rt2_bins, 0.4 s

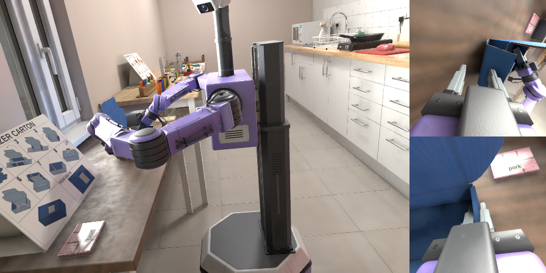R 524 -224 28, 69 -1 -72, 1 -100 3, 14. L 494 70 56, 0 -68 -73, 0 -73 68, 53. Base. Camera 66 1115 453, 8 -94 -33, -99 -4 -12

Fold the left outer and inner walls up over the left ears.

0 128 128 128 128 128 128 222 128 95 135 122 128 128 110 128 128 128
